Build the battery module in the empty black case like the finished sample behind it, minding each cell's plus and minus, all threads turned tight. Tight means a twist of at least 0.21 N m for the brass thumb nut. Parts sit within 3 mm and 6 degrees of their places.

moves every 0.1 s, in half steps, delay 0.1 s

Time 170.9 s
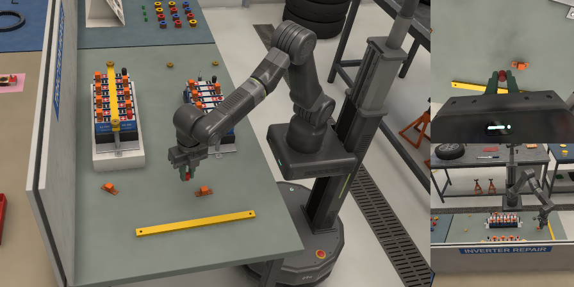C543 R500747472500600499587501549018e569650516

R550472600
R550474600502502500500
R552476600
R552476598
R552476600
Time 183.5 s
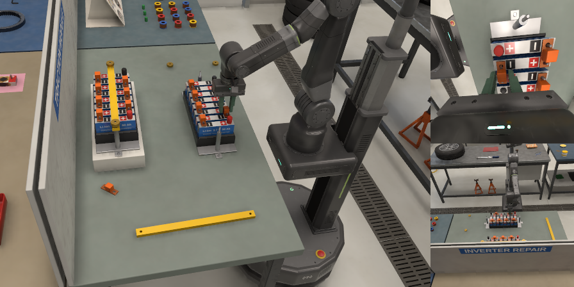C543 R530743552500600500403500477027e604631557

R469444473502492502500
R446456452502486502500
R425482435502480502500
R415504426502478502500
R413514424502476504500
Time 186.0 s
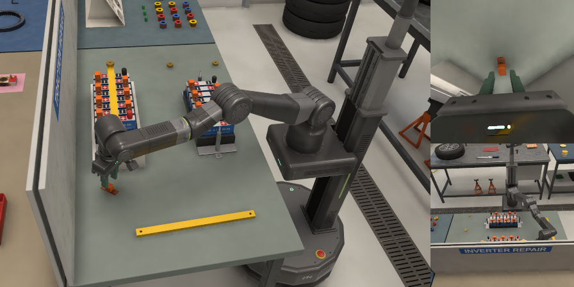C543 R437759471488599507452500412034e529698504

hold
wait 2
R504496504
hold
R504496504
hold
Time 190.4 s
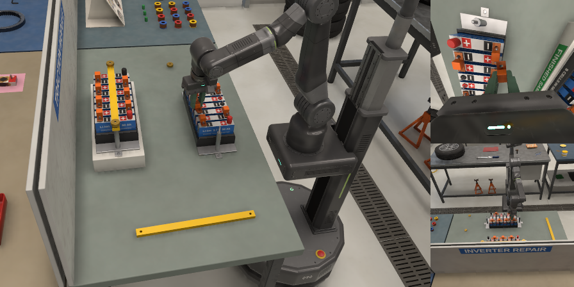C543 R505733545494599511410500457019e587634550

R578490587502522500500
R576500587502520500500
R570512579502520500500
R548528554502514498500
R523538527502506498500
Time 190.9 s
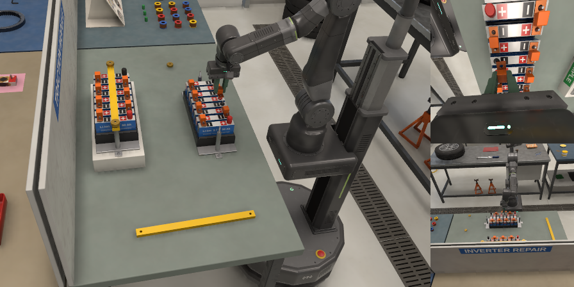C543 R525734568496599512403499476019e606630559

R506526510502502500500
hold
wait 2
R500500500
hold
R500502498
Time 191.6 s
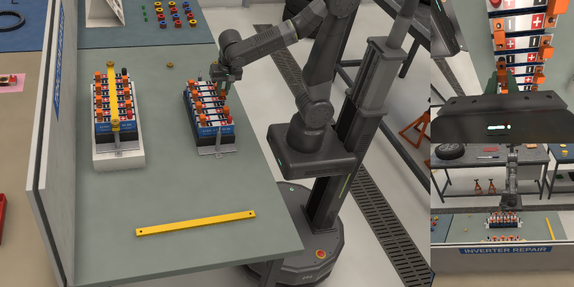C543 R526739570497599513403500478019e605630559

hold
R498502498
hold
hold
R502498500
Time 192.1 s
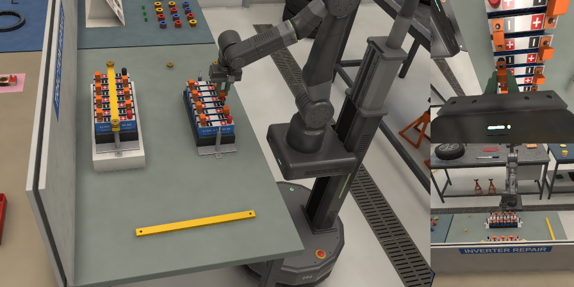C543 R526739570497599513403500478019e605630559

R502500500
R500506500
R500512500
R500514500
R502516500
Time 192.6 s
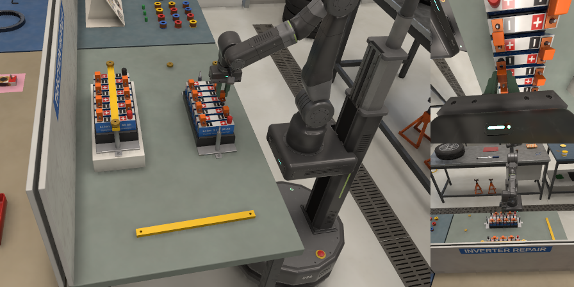C543 R526741570497599513403500478019e604631558

R500520500
R500516500
hold
R502500500
hold
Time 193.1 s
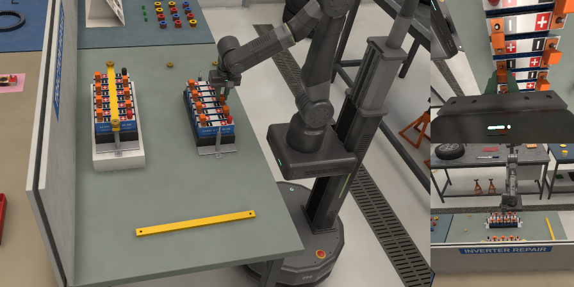C543 R526745570497599513403500478019e601631558

hold
R500500500500500500510
R500500500500500500508
hold
hold
R502490498
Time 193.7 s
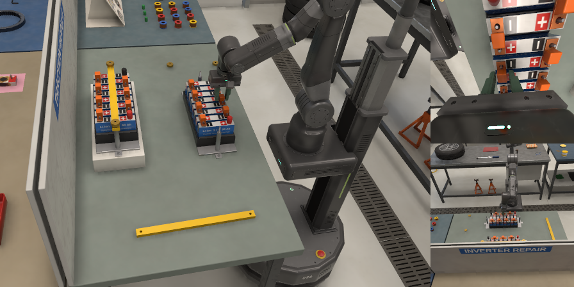C543 R526745570497599513403500478029e601631558

R502468496
R501446484500502500500
R498432460498510500500
R495438432498520502511
R490464404496530504500
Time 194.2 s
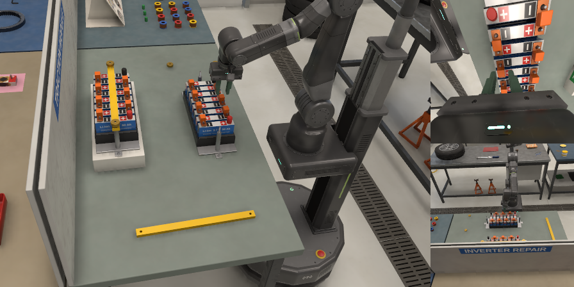C543 R526732563497599513401499483027e607630559

R485492387494538504500
R483514381494542502500
R483526381494542502500
R481532381494542502500
R481534381494542504500
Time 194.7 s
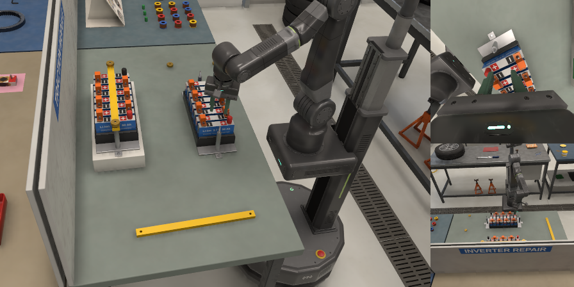C543 R522733533498599510402496519038e601631554

R483536383494542504500
R483536383494542502500
R483534383494542502500
R483534383494542502500
R483534383494542502500
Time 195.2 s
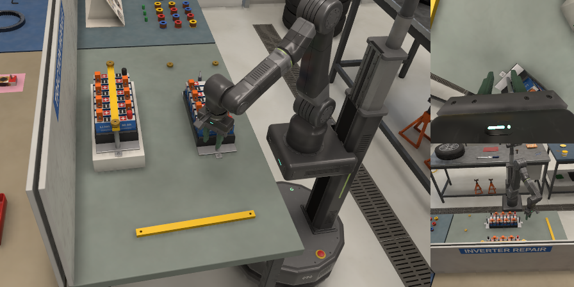C543 R517742500498600507417494556038e588635538

R481536383494542502500
R483536385494542500500
R483534385494542500500
R481534385494544500500
R481536385494542500500
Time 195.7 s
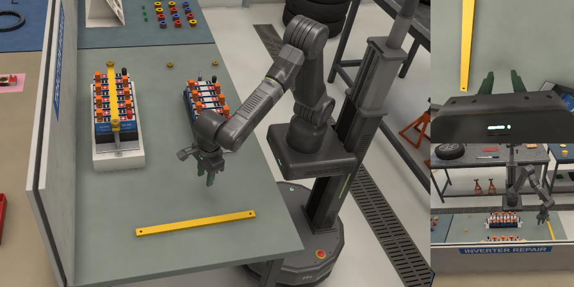C543 R512751468500600504445496584038e577645518

R483536387494540500500
R486538405494536502500
R489540434496526502500
R494532464496514500500
R497516488
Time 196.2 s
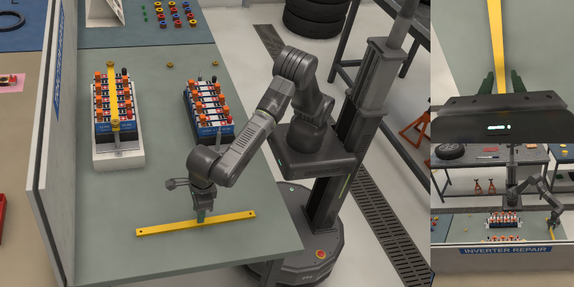C543 R509762443500600501474499596038e570660500

hold
R500498504500500500500
hold
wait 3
R502496504
hold
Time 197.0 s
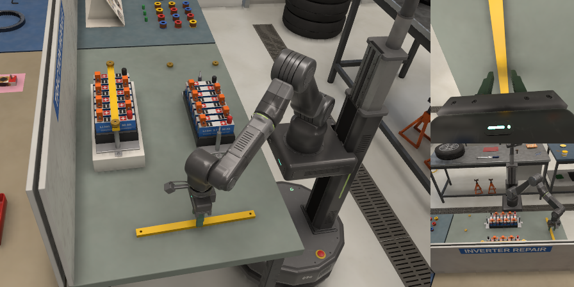C543 R508763442500600500475500597038e569661498

hold
hold
R502512502
R502526502
R500530502
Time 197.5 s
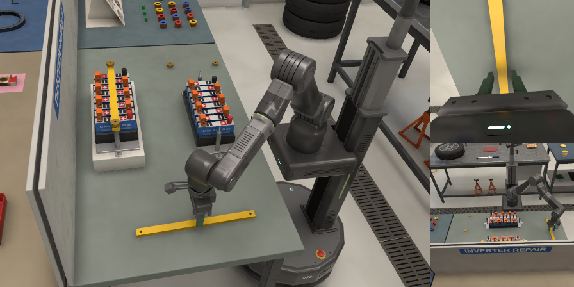C543 R509765442500600500475500597038e569661498

R500526502
R502514504
hold
hold
R500498502500500500462
hold
